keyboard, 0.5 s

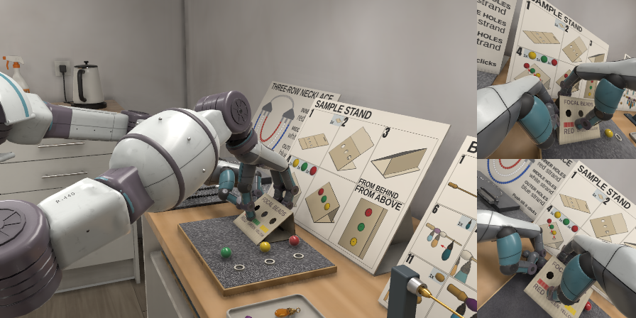R 56 366 949, 1 100 -1, 83 0 55, 50, tips 22 23 153, 30 94 154, 6 93 154. L 36 389 984, 31 57 -77, -93 0 -37, 0, tips 30 -55 100, 26 -60 154, 8 -55 93. Base. Camera 419, 0 26 97, 100 0 0

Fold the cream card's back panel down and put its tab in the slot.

R> a7 f3 s2 i1 l3 x15 thumb 0 5 0 index 0 -1 0 middle 0 -2 0
